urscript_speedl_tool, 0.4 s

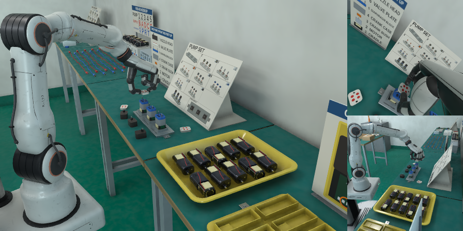R -138 483 1284, 0 100 1, 90 0 43, 13, tips 24 43 155, 25 90 156, 9 64 89, -14 61 80, -31 60 72. Base. Camera 585, -1 42 91, 100 2 0

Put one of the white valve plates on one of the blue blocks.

speedl(in_tool([-0.001, -0.004, 0.028, -0.01, 0.00, 0.02]), a=5)
rq_move(255)
set_thumb([0.000, 0.000, 0.000])
set_index([0.000, 0.000, 0.000])
set_middle([0.000, 0.000, 0.000])
set_ring([0.000, 0.000, 0.000])
set_little([0.000, 0.000, 0.000])
set_base([0.000, 0.000, 0.000])
